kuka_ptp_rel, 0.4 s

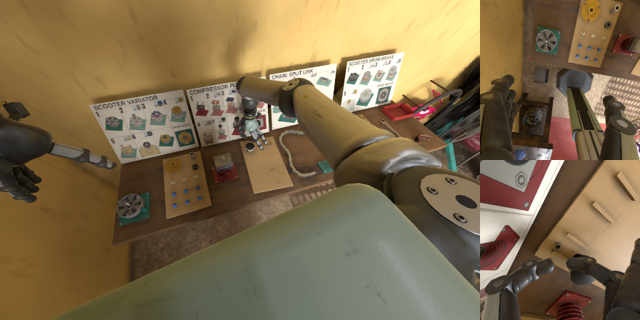R joints 80 17 -119 33 -69 26 -99, 638 -294 47, -13 6 -99, -86 -51 8, 16, tips 0 -17 129, 23 102 130, 0 16 130, -23 103 129. L joints 153 45 -130 126 -74 38 -109, 415 250 421, 0 0 -100, 0 -100 0, 126, tips 0 76 145, 23 -74 147, 0 -74 147, -23 -74 147. Torso joints 863. Base. Head -23 57. Camera 121 -27 736, 50 -21 -84, -39 -92 0

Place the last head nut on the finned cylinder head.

R: PTP_REL {A1 -1.39, A2 -0.69, A3 -0.26, A4 -3.28, A5 1.04, A6 1.91, A7 -0.22}
R: GRIP(19.0)
L: PTP_REL {A1 -0.02, A2 -0.10, A3 0.07, A4 0.01, A5 0.03, A6 0.03, A7 0.11}
